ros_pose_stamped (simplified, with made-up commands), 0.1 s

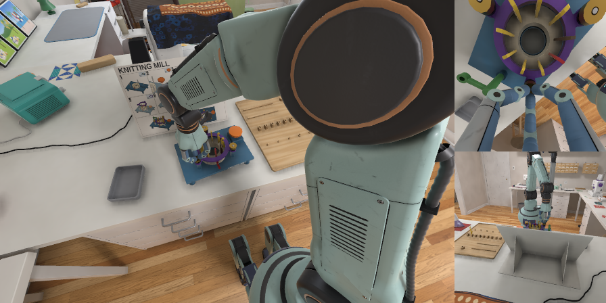R 388 195 133, -1 0 -100, -98 -19 1, 6, tips 0 -9 145, 9 6 146, -10 6 147. Camera 49 189 642, 53 -16 -83, -30 -96 0
pose: {position: {x: 0.3885, y: 0.1954, z: 0.1333}, orientation: {x: 0.770, y: -0.638, z: -0.004, w: 0.001}}
gripper: {position: 0.0056}
thumb: {thumb_x: 0.0000, thumb_y: -0.0093, thumb_z: 0.1453}
index: {index_x: 0.0095, index_y: 0.0061, index_z: 0.1465}
middle: {middle_x: -0.0101, middle_y: 0.0061, middle_z: 0.1465}

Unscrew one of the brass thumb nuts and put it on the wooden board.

pose: {position: {x: 0.3885, y: 0.1954, z: 0.1363}, orientation: {x: 0.792, y: -0.611, z: -0.004, w: 0.002}}
gripper: {position: 0.0125}
thumb: {thumb_x: 0.0000, thumb_y: -0.0116, thumb_z: 0.1464}
index: {index_x: 0.0135, index_y: 0.0051, index_z: 0.1485}
middle: {middle_x: -0.0138, middle_y: 0.0108, middle_z: 0.1493}
